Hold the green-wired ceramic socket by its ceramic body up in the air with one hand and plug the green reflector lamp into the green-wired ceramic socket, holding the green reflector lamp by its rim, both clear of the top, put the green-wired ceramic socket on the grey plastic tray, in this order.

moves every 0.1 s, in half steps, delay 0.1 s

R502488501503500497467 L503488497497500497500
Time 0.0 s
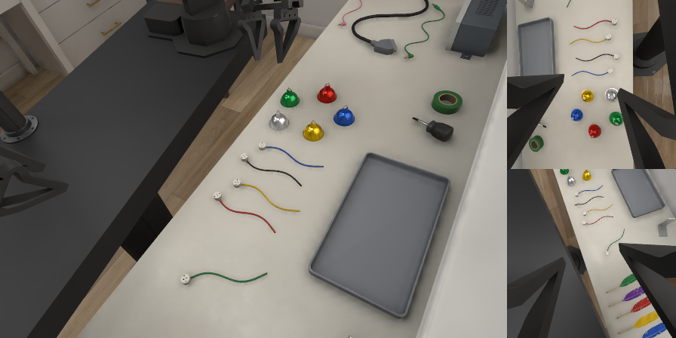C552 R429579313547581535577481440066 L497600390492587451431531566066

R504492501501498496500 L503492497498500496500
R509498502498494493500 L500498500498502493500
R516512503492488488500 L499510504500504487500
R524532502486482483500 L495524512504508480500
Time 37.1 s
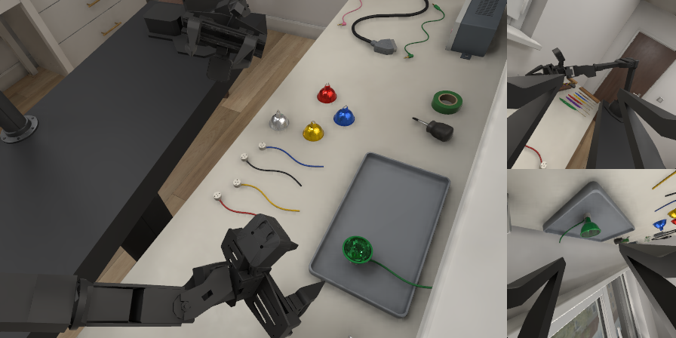C552 R505626303573554543447505584066 L483582368498484401407463508065

hold
hold
hold
hold
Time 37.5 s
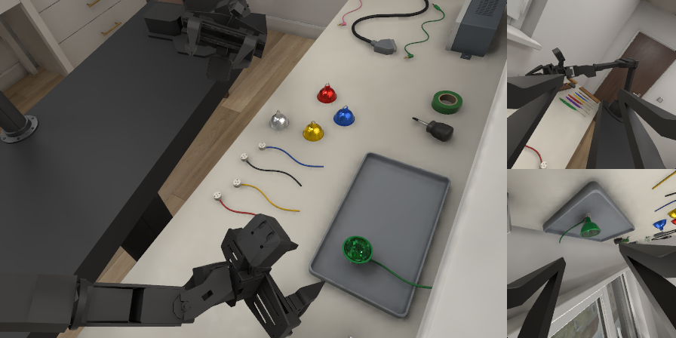C552 R505626303573554543447505584066 L483582368498484401407463508065

done
